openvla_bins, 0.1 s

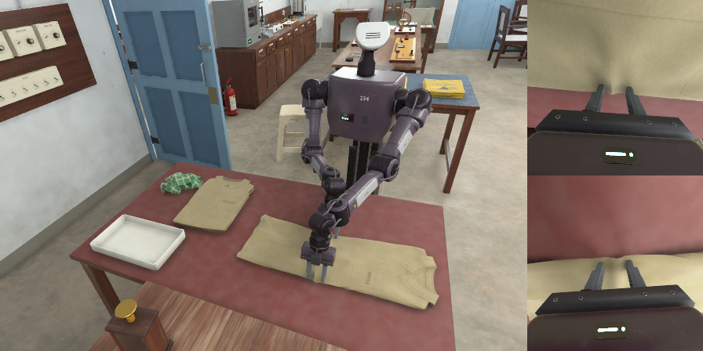R 269 237 1271, -2 94 35, 92 15 -35, 40. L 184 355 1100, -3 94 35, 93 16 -34, 39. Base. Camera 932, -7 -83 -55

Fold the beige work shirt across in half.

128 128 128 128 129 127 91 128 128 128 128 128 128 90 128 128 128
